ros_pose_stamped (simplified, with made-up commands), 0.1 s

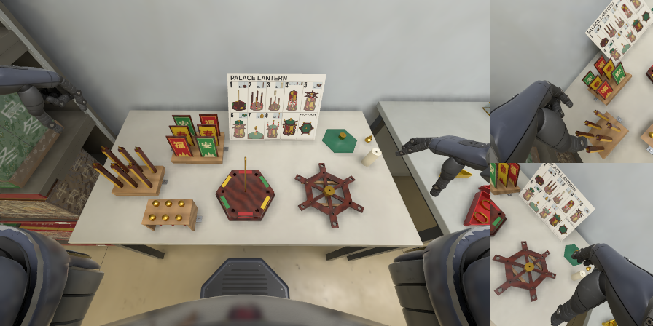R 346 -431 336, 0 1 -100, 97 26 1, 96, tips 15 -12 123, 21 106 124, 4 106 125, -13 107 122, -28 104 102. L 436 402 437, -1 0 -100, -95 31 1, 40, tips 15 -6 125, 15 -80 126, 6 -44 75, -10 -40 67, -21 -39 60. Base. Head 0 57. Camera 102 0 753, 54 0 -84, 0 -100 0
right_pose: {position: {x: 0.3459, y: -0.4306, z: 0.3364}, orientation: {x: -0.610, y: -0.792, z: -0.006, w: 0.002}}
right_gripper: {position: 0.0960}
right_thumb: {thumb_x: 0.0150, thumb_y: -0.0121, thumb_z: 0.1231}
right_index: {index_x: 0.0211, index_y: 0.1057, index_z: 0.1242}
right_middle: {middle_x: 0.0040, middle_y: 0.1063, middle_z: 0.1253}
right_ring: {ring_x: -0.0125, ring_y: 0.1067, ring_z: 0.1216}
right_little: {little_x: -0.0281, little_y: 0.1044, little_z: 0.1022}
left_pose: {position: {x: 0.4356, y: 0.4016, z: 0.4370}, orientation: {x: 0.588, y: -0.809, z: -0.003, w: 0.002}}
left_gripper: {position: 0.0403}
left_thumb: {thumb_x: 0.0153, thumb_y: -0.0065, thumb_z: 0.1249}
left_index: {index_x: 0.0151, index_y: -0.0796, index_z: 0.1256}
left_middle: {middle_x: 0.0061, middle_y: -0.0440, middle_z: 0.0748}
left_ring: {ring_x: -0.0095, ring_y: -0.0402, ring_z: 0.0666}
left_little: {little_x: -0.0215, little_y: -0.0388, little_z: 0.0598}
base: {forward: 0.0000, left: 0.0000, turn_left: 0.000}
head: {pan: 0.001, tilt: 1.001}

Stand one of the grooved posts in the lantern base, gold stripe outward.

right_pose: {position: {x: 0.3458, y: -0.4309, z: 0.3362}, orientation: {x: -0.610, y: -0.792, z: -0.006, w: 0.002}}
right_thumb: {thumb_x: 0.0149, thumb_y: -0.0120, thumb_z: 0.1231}
left_pose: {position: {x: 0.4389, y: 0.3988, z: 0.4014}, orientation: {x: 0.526, y: -0.850, z: 0.000, w: -0.001}}
left_gripper: {position: 0.0291}
left_thumb: {thumb_x: 0.0153, thumb_y: -0.0155, thumb_z: 0.1249}
left_index: {index_x: 0.0151, index_y: -0.0746, index_z: 0.1256}
left_middle: {middle_x: 0.0061, middle_y: -0.0440, middle_z: 0.0747}
left_ring: {ring_x: -0.0095, ring_y: -0.0399, ring_z: 0.0669}
left_little: {little_x: -0.0213, little_y: -0.0387, little_z: 0.0600}
head: {pan: 0.003, tilt: 0.998}
